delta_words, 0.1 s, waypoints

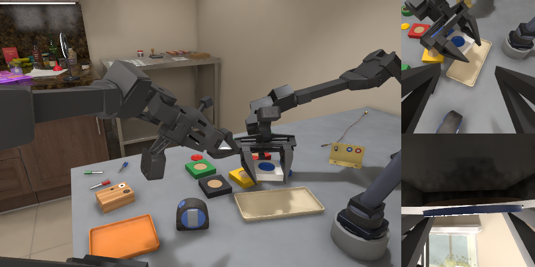R 156 350 532, 3 53 -85, 100 -2 3, 65. L 42 236 480, 68 61 40, 50 0 -86, 59. Camera 439, -1 40 92, 100 2 0

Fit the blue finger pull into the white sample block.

R right 31 down 11 near 30 tipnear 1 ccw 12 close 6 L right 1 up 1 near 6 tipaway 0 close 1
